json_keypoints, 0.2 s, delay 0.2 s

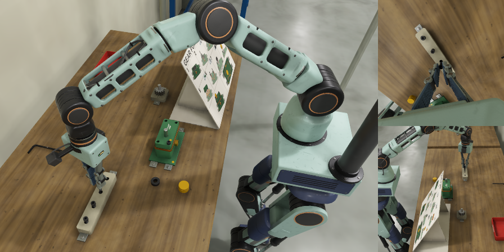R 582 279 88, 0 0 -100, 94 -33 0, 12. Base. Camera 254 703 822, 12 -68 -72, -98 -21 3
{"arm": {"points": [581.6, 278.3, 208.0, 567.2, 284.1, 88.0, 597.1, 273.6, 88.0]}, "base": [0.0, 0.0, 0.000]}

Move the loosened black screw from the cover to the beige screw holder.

{"arm": {"points": [580.9, 277.6, 197.7, 572.0, 281.5, 77.7, 590.9, 274.8, 77.8]}, "base": [-0.1, -0.2, 0.000]}
